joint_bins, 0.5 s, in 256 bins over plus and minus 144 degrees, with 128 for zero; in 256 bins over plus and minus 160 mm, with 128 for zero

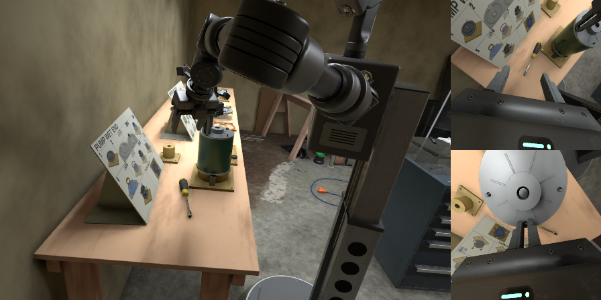R joints 108 -4 -110 87 -70 19 110, 506 16 218, 0 0 -100, -95 33 0, 9. L joints 124 62 -111 131 -59 5 -63, 475 283 318, 35 -35 -87, -71 -71 0, 65. Torso joints 847. Base. Camera 179 981 575, 23 -89 -39, -95 -29 10

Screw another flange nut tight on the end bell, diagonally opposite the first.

127 128 129 128 127 127 166 16 128 128 128 128 128 128 128 150 128 128 128 128
